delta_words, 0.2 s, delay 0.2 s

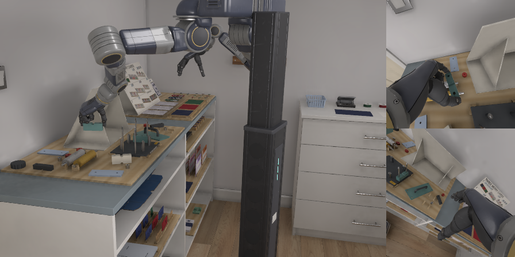R -6 270 1941, 0 100 0, -98 0 18, 96, tips 15 -12 123, 21 106 124, 4 106 125, -13 107 122, -28 104 102. L -396 415 1533, -1 92 39, 100 1 1, 48, tips 15 -4 125, 15 -90 125, 6 -45 62, -10 -43 56, -22 -42 51. Base. Camera 569, 0 27 96, 100 -1 0

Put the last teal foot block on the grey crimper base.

R right 0 L right 99 up 22 away 20 cw 10 close 15t502467496i503533496m500500501r500500500l501501500 B500500500
